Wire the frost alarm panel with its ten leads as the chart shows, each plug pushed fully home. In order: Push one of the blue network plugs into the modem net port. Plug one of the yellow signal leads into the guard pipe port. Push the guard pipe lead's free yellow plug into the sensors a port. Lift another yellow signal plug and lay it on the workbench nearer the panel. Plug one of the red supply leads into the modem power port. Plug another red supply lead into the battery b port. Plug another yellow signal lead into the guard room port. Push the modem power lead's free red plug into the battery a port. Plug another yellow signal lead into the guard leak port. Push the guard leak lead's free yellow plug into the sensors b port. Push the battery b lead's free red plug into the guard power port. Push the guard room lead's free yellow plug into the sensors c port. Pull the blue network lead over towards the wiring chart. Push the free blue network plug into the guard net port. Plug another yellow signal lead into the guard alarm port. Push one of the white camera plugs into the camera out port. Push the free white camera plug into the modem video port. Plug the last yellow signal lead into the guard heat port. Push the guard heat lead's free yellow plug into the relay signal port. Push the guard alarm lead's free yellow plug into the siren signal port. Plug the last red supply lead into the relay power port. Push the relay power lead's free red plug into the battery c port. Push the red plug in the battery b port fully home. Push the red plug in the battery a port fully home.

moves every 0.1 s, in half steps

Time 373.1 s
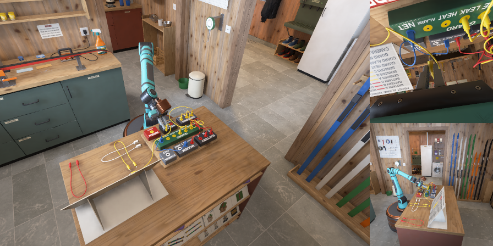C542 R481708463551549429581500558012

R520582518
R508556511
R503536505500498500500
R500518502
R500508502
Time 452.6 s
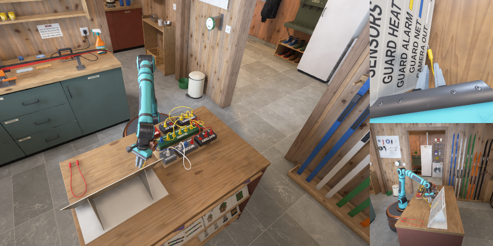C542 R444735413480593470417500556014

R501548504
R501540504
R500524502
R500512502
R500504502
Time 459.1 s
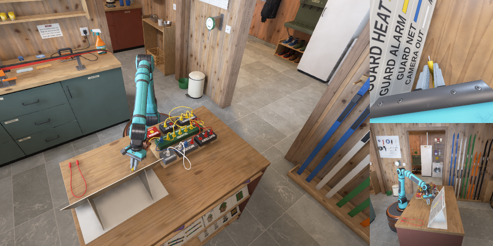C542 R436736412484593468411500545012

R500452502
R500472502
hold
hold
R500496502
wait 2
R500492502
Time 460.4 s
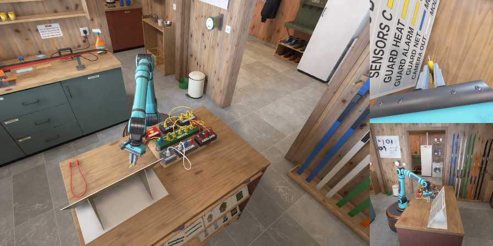C542 R436726412484593468411500545012

R499432515509504494500
R495432526520508490500
R495438542535512482500
R492444559548518474500
R497450580556526464500
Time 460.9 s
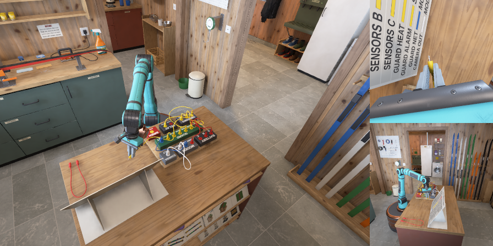C542 R435714418491598484413500550012

R503454600560536457500
R515458618560548453500
R527464629553558452500
R541468638543570452500
R551472647535580454500
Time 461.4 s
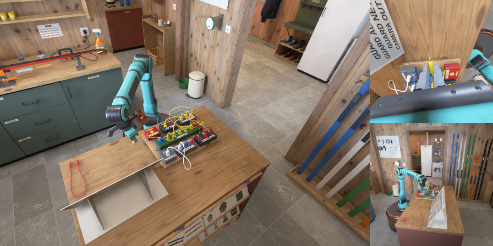C542 R438706440523595518436501576012

R560476651525586456500
R564478648519588455500
R560484639512588452500
R554490621508588449500
R545500599503586444500
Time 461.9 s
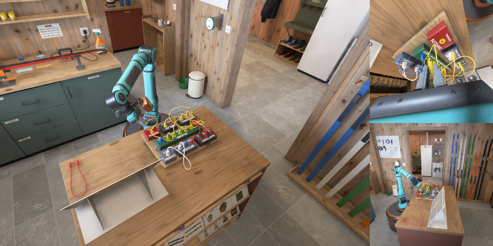C542 R450702469561579504491501600012

R535510577496582442500
R523522550488576441500
R511534530482568443500
R503546516481558451500
R500556510482546461500
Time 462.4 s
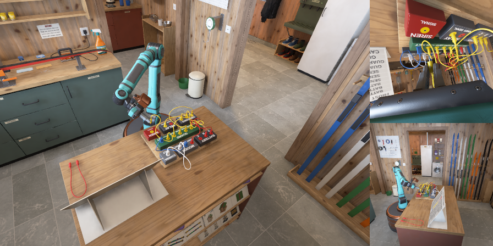C542 R455706479579552467538500592012

R497558507486532474500
R497554505491520486500
R496542503
R498530502
R500516502
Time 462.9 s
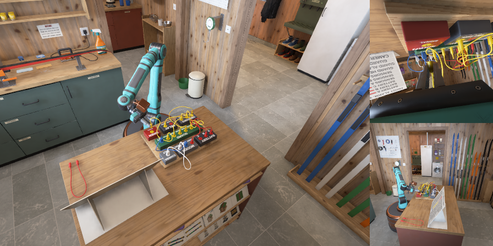C542 R455717479578536449555500583012

R500508502
hold
hold
hold
R498500502
R498504502
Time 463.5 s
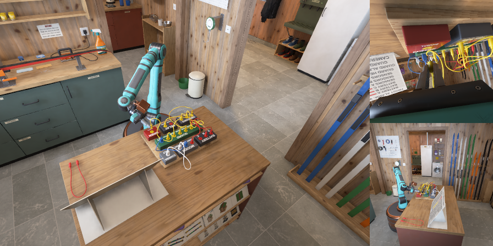C542 R455719479578536449555500583012

R498508502
R498510502
R498512502
R500512502
R500512502
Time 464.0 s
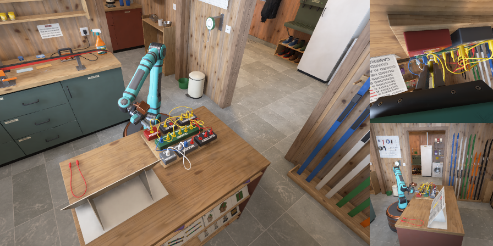C542 R454721479578536449555500583012

R500512502
R498512502
R498514502
R498514502
R500512502
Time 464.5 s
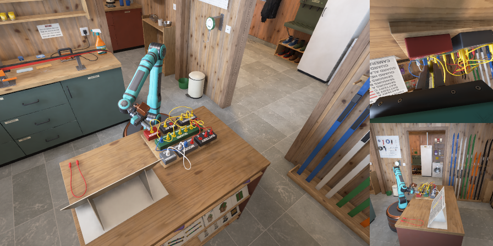C542 R455724479578536449555500583012

R500516502
R498514502
R498514502500502502500
R498516502
R498520502
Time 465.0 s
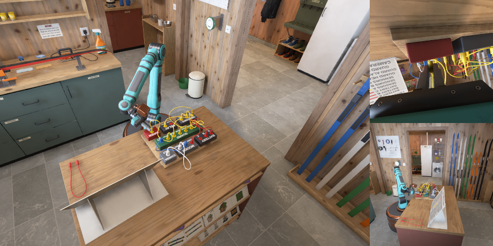C542 R455726480578535448556500583012

R500522502503500504500
R498518502
R500498502500500500500
R498498502502500502500
R500498502503500504500
